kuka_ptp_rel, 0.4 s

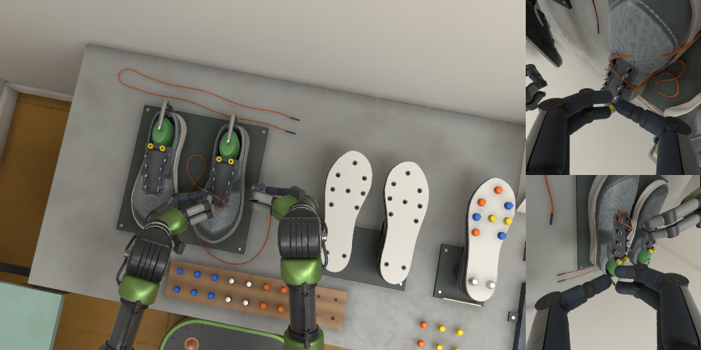R joints -14 14 98 -6 -86 -81, 621 -21 181, 31 64 -70, -33 76 55, 3, tips 0 -11 129, 12 10 131, -12 9 130. L joints -8 -5 104 -12 -62 -58, 592 106 119, 68 -53 -51, 15 78 -61, 3, tips 0 11 130, 12 -9 131, -12 -9 131. Torso joints 674. Base. Camera 489 -66 1452, 13 4 -99, 19 -98 -1

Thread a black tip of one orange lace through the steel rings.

R: GRIP(3.8)
L: PTP_REL {A1 2.52, A2 2.03, A3 -1.69, A4 14.44, A5 -12.72, A6 24.78}
